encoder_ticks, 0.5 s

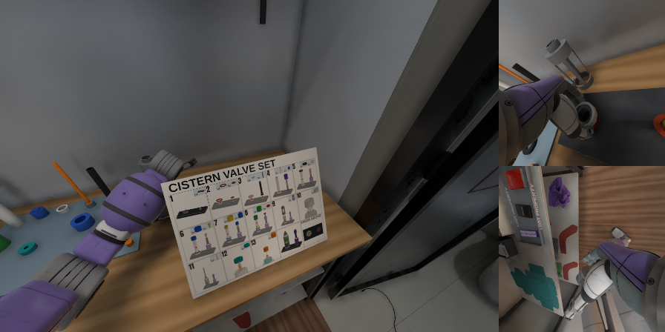R joints -22 30 -9 104 -101 43 -116, 140 -107 677, 11 99 -12, 17 -14 -97, 96, tips 15 -12 123, 21 106 124, 4 106 125, -13 107 122. L joints 55 32 -18 91 2 -101 71, 547 378 866, -1 0 -100, -43 -91 0, 49, tips 15 -14 124, 24 -77 125, 6 -78 125, -10 -41 64. Torso joints 440. Base. Head 9 37. Camera 168 13 1337, 79 12 -61, 15 -99 0
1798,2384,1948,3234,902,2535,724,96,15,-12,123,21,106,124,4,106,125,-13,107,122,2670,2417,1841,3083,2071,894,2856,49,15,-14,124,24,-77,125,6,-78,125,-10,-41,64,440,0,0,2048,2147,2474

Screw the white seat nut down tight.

1798,2384,1948,3234,902,2535,724,96,15,-12,123,21,106,124,4,106,125,-13,107,122,2560,2593,1883,3150,2427,1240,2385,33,17,-44,118,23,-61,122,6,-63,121,-9,-41,58,440,0,0,2048,2147,2474
